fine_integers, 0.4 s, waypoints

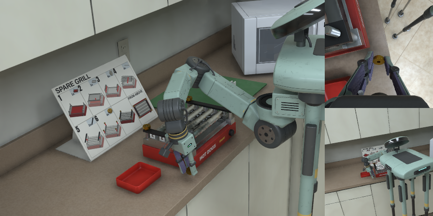R 474 201 47, -13 -22 -97, -87 49 0, 26. Base. Camera 32 1466 894, 35 -84 -42, -93 -35 -7
47447,20133,4682,14717,-25104,1916,2595,0,0,0

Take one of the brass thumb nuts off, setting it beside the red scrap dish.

49505,21894,4159,15779,-26904,144,0,40,26,-6
